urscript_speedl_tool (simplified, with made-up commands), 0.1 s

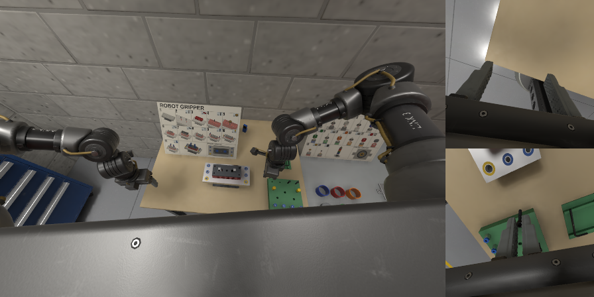R 198 651 256, 0 100 1, 25 -1 97, 8. L -334 644 198, 0 100 0, 100 0 6, 76. Base. Camera 795, 0 86 51, 100 0 0

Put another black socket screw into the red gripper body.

right: speedl(in_tool([0.103, 0.001, -0.027, 0.01, 0.01, -1.40]), a=5)
right: rq_move(255)
left: speedl(in_tool([0.000, 0.000, 0.000, 0.00, 0.00, 0.00]), a=5)
left: rq_move(79)
set_base([0.000, 0.000, 0.00])
